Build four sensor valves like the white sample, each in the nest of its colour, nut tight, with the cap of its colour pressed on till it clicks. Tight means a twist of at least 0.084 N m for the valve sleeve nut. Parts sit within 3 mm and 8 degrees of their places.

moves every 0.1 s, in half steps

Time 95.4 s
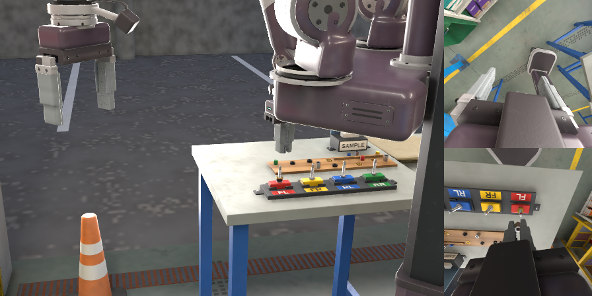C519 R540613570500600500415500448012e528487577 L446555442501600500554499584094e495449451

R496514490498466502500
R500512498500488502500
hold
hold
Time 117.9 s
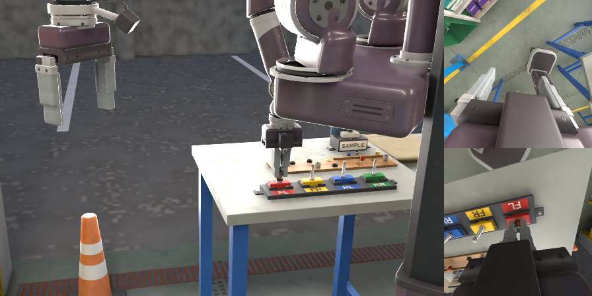C519 R539629569500600500402500482012e524505578 L446555442501600500554499584094e495449451

R502498500500546500500
R502500500500588502500
R502500500500610502500
R504498500500614500500
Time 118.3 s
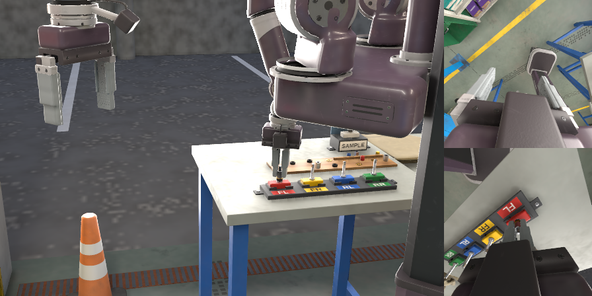C519 R539629569500600500406500535012e524505578 L446555442501600500554499584094e495449451

R502498500500612500500
R502500500500614500500
R502500500498612502500e496502506 Le500502500
R502498500498612502500
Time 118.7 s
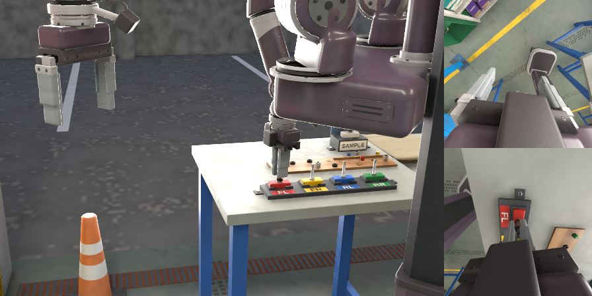C519 R539630569500600500463500593012e523505578 L446555442501600500554499584094e495449451

R502498500500614500500
R504500500500614500500
R502500500500614502500
R502498500498612502500
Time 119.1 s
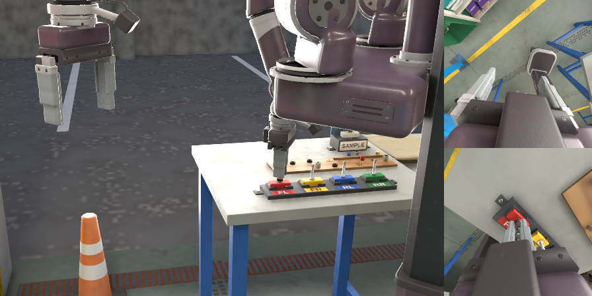C519 R539630569500600500545500589012e523505578 L446555442501600500554499584094e495449451

R502498500498612502500
R502498500500614500500
R502498500500614500500
R502498500500614502500
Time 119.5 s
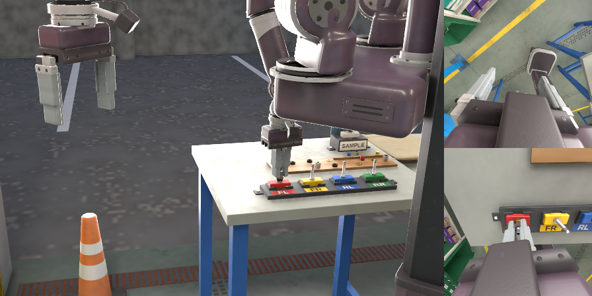C519 R539630569501600500596499527012e523505578 L446555443501600500554499584094e495449451

R502498500500614502500
R502498500500614502500
R502498500500614502500
R502500500498608502500
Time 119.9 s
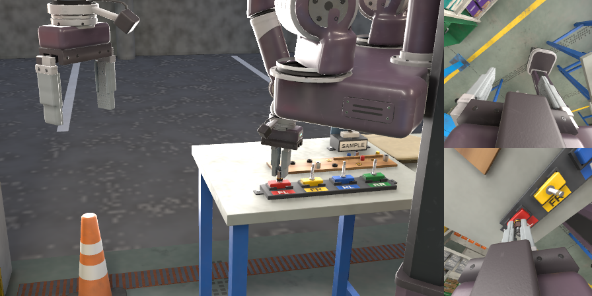C519 R539629569500600500585500447015e524505578 L446555443501600500554499584094e495449451

R502500500498570500500
R502498500500528500500
hold
hold
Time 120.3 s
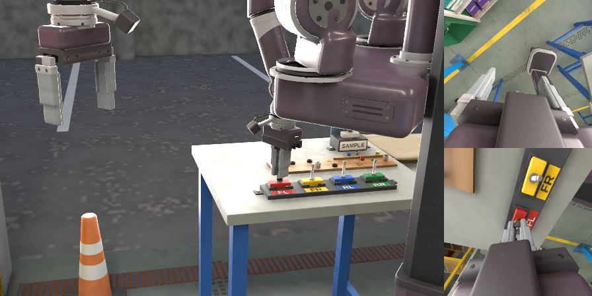C519 R539630569500600500565500424013e524504578 L446555442501600500554499584094e495449451

R502500500500500500510
hold
hold
hold
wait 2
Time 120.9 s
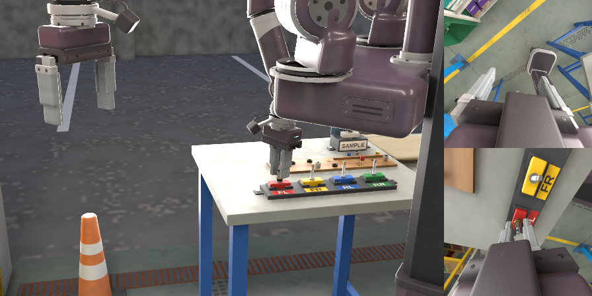C519 R539630569500600500565500424023e524505578 L446555442501600500554499584094e495449451

hold
hold
R504482502e496484504 Le500502500
R508466506500496500500
R531466531500478500500
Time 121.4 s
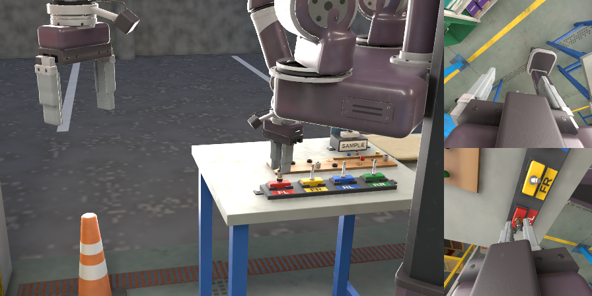C519 R540625570500600500567500426023e524501579 L446556442501600500554499584094e495449451

R558474561500458500500
R578492582500446500500
R588506592500438498500
R596512594502434498500
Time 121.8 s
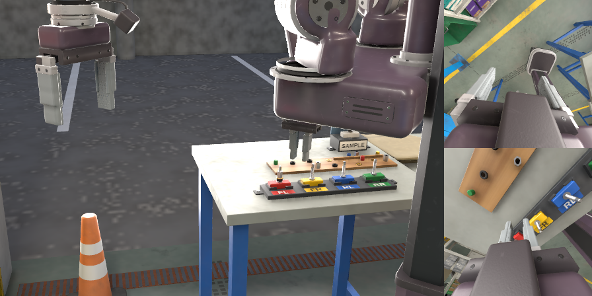C519 R556624587499600499591500459023e544499598 L446555443501600500554499584094e495449451

R596512590502436498500
R600512582502438498500
R604512577502440498500
R606512575502452496500
